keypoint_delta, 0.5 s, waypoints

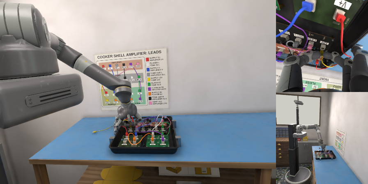R -80 387 899, 4 91 41, -99 8 -9, 4, tips 0 -15 158, 30 95 176, 0 12 161, -30 95 177. Base. Camera 437, -2 19 98, 100 8 0

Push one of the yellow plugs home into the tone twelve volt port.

R501493511497511470506510470t500511493i500499500m500483490r500500500 B500500500
